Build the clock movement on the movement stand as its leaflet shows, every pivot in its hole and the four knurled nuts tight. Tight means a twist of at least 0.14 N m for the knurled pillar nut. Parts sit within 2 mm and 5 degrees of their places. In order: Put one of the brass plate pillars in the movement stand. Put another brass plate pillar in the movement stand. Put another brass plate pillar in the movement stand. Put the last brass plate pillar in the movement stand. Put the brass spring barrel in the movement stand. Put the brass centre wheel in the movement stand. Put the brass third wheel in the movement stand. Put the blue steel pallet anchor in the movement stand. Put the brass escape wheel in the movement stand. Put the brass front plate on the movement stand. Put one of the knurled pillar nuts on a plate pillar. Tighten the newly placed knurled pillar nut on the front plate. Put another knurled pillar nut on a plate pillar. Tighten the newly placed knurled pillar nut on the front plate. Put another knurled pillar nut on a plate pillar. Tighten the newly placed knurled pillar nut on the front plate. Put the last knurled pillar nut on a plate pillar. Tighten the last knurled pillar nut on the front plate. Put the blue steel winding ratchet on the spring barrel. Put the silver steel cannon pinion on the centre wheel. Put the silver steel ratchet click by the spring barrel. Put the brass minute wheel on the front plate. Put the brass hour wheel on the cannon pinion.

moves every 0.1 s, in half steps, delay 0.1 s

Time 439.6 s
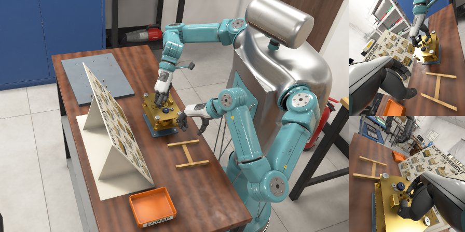C543 R517737511503599490463492407013t517527606i518566608m507544572e527713608 L543719463500600500593500462036t515479624i524428625m506428625e597713404

hold
hold
R498484501
R499466507t500498500i500503500
R492448527t499492502i499508500
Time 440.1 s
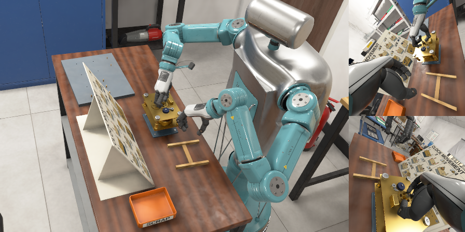C543 R517733511503599490463492407014t517527606i518567608m507544574e526711608 L543719462500600500593500462036t515479624i524428625m506428625e597713404

R484438552502500499500t498488502i498513502
R476442574504500500500t497485508i498512507
R474458589507500501500i499509507
R470472596507500501500i499506505
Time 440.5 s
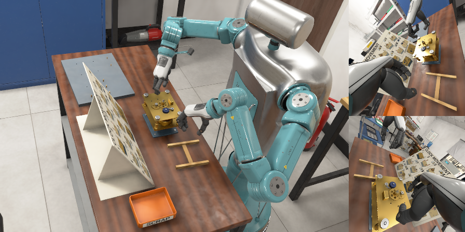C543 R512722526502600492463494407036t515511613i515581614m507544574e529703618 L543719462500600500593500462036t515479624i524428625m506428625e597713404

R470480601507500501500t499498502
R468486602507500501500t500500501
R468486602507500501500t501500501
R468488597507502501500t501500500
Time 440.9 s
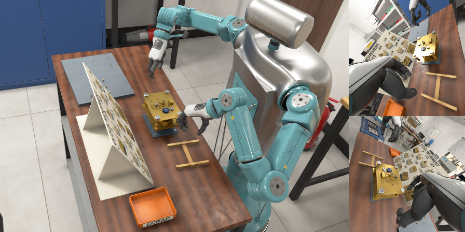C543 R505719547501600497463497407040t514510616i515584616m507544574e539698633 L543719463500600500593500462036t515479624i524428625m506428625e597713404

R473492591
R480502567504500500500
R486510540
R494508518
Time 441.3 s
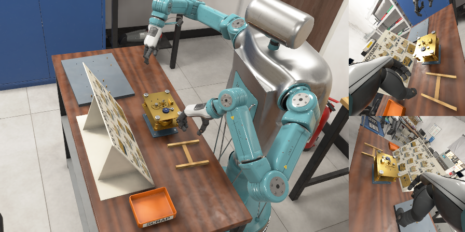C543 R501718561500600499463500407040t515509615i515584616m507544574e546694640 L543719463500600500593500462036t515479624i524428625m506428625e597713404

R498504505
hold
hold
R500500500
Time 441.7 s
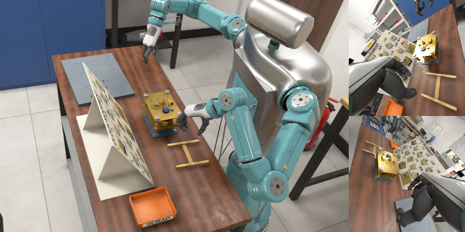C543 R500719563500600500463500407040t515509615i515584616m507544574e547694640 L543719462500600500593500462036t515479624i524428625m506428625e597713404

hold
hold
hold
hold
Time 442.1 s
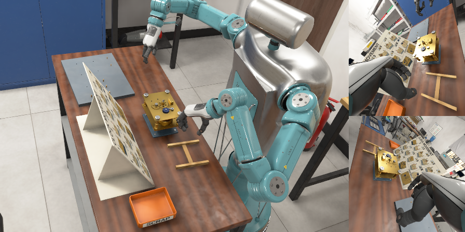C543 R500719563500600500463500407040t515509615i515584616m507544574e547694640 L543719463500600500593500462036t515479624i524428625m506428625e597713404

hold
hold
hold
hold
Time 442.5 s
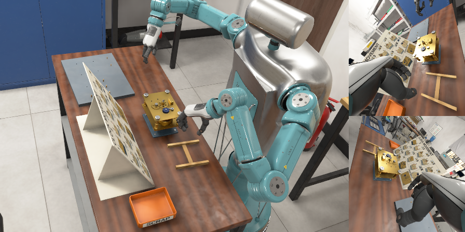C543 R500719563500600500463500407040t515509615i515584616m507544574e547694640 L543719463500600500593500462036t515479624i524428625m506428625e597713404

done
